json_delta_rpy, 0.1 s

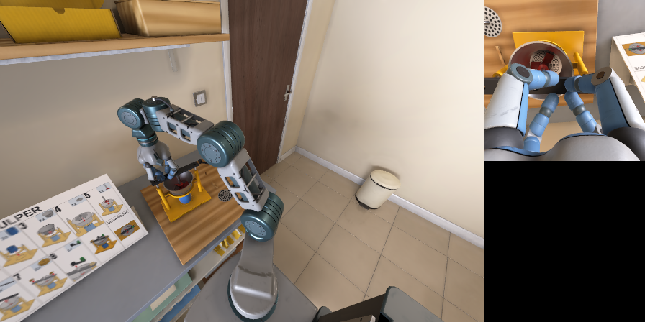R 544 16 230, 0 1 -100, 78 62 0, 19, tips 0 -25 156, 14 0 152, 0 13 152, -25 0 155. Base. Camera 1 105 701, 54 -52 -66, -70 -72 0

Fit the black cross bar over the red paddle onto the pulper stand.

{"arm": {"position": {"x": 0.6, "y": -0.6, "z": -0.8}, "grip": 0.03}}
